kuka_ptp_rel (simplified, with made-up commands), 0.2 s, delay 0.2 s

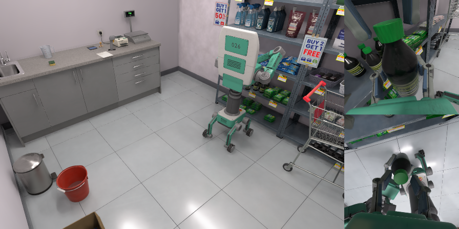R joints 123 -3 57 107 119 52 120, 366 32 724, 0 0 -100, -51 -86 0, 46. L joints 84 24 38 129 -44 69 123, 374 25 639, 63 -74 -22, -76 -65 0, 59. Torso joints 104. Base. Camera -2103 -1137 1955, 56 60 -57, 73 -69 0

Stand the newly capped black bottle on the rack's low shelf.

R: PTP_REL {A1 4.57, A2 2.77, A3 1.96, A4 3.21, A5 -0.75, A6 1.70, A7 -2.15}
R: GRIP(88.2)
L: PTP_REL {A1 0.02, A2 0.79, A3 -0.06, A4 -0.36, A5 -0.11, A6 -0.03, A7 0.54}
L: GRIP(50.6)
